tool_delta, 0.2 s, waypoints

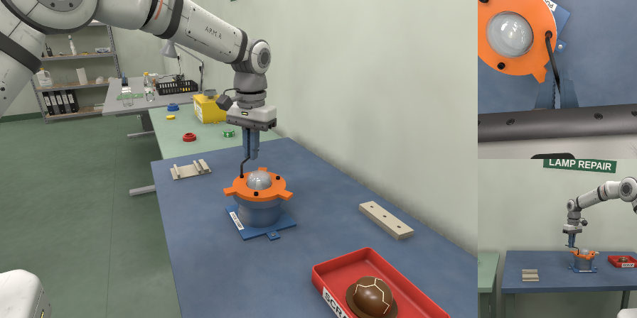R 18 284 634, -2 100 0, -81 -1 59, 6. Camera 419, -2 42 91, 100 4 0

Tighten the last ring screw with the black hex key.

R499487502502500517494
